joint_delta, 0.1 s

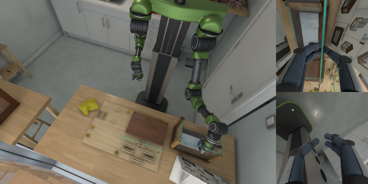R joints -12 -52 135 20 -82 124, 93 -212 891, -31 -30 -90, -28 -88 39, 13, tips 0 -16 146, 12 14 147, -12 15 146. L joints 25 25 94 16 -85 157, 602 437 1038, -6 0 -100, 100 -3 -6, 0, tips 0 9 145, 12 -6 146, -12 -6 146. Torso joints 716. Base. Camera 982 58 2038, -53 -14 -83, -34 94 6

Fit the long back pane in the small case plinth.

R501499500500500499500t500500500i500500500m500501500 L500498500500502499500t500476487i500524485m500520489 B500500500
